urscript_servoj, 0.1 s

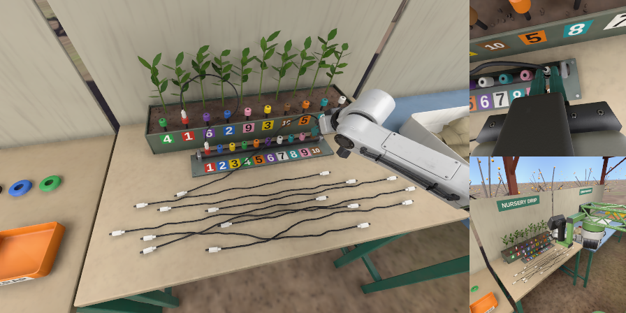R joints 68 64 -95 99 42 -60 38, 948 -201 75, 58 0 -81, -1 -100 0, 11. Torso joints 459. Base. Head -12 50. Camera 518 179 536, 63 -13 -77, -21 -98 0
servoj([1.1901, 1.1187, -1.6614, 1.7251, 0.7397, -1.0426, 0.6704])
rq_move(225)
set_torso([0.459])
set_base([0.000, 0.000, 0.0000])
set_head([-0.2086, 0.8724])

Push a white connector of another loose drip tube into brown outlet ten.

servoj([1.1941, 1.1204, -1.6581, 1.7342, 0.7352, -1.0435, 0.6728])
rq_move(255)
set_torso([0.460])
set_base([0.000, 0.000, 0.0005])
